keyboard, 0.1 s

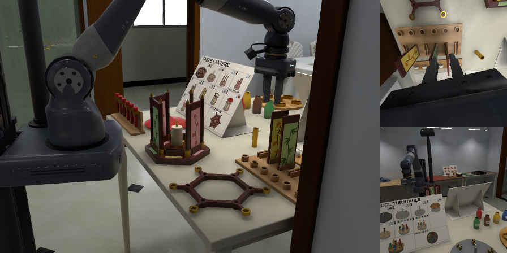R 243 252 975, 0 100 0, -63 0 78, 28. Base. Camera 483, 0 33 94, 100 -1 0

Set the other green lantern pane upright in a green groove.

> d14 f4 s3 e3
